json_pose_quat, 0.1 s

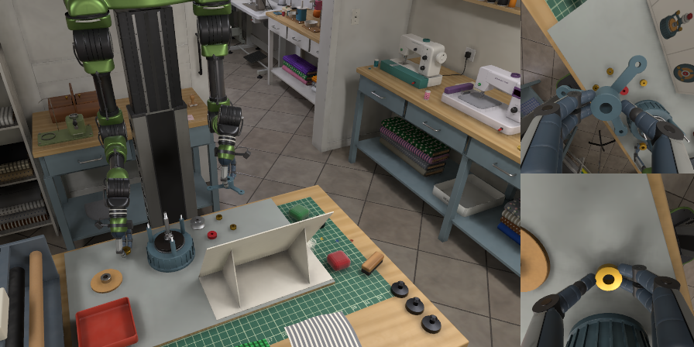R 433 -290 873, 0 0 -100, -92 39 1, 29, tips 0 -23 145, 12 23 146, -12 24 146. L 464 110 1084, -3 2 -100, 82 -58 -3, 34, tips 0 26 145, 12 -25 147, -12 -25 147. Base. Camera 1696 -336 1971, -76 35 -55, 42 91 0
{"right": {"position": [0.433, -0.290, 0.873], "rotation": [0.001, 0.552, -0.834, -0.002], "gripper": 0.029, "thumb": [0.000, -0.023, 0.145], "index": [0.012, 0.023, 0.146], "middle": [-0.012, 0.024, 0.146]}, "left": {"position": [0.464, 0.110, 1.084], "rotation": [0.014, -0.888, -0.460, 0.010], "gripper": 0.034, "thumb": [0.000, 0.026, 0.145], "index": [0.012, -0.025, 0.147], "middle": [-0.012, -0.025, 0.147]}, "base": [0.000, 0.000, 0.000]}

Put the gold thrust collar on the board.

{"right": {"position": [0.433, -0.290, 0.868], "rotation": [0.002, 0.556, -0.831, -0.003], "gripper": 0.015, "thumb": [0.000, -0.020, 0.144], "index": [0.012, 0.020, 0.145], "middle": [-0.012, 0.021, 0.145]}, "left": {"position": [0.465, 0.110, 1.084], "gripper": 0.019, "thumb": [0.000, 0.012, 0.141], "index": [0.012, -0.013, 0.144], "middle": [-0.012, -0.013, 0.144]}}
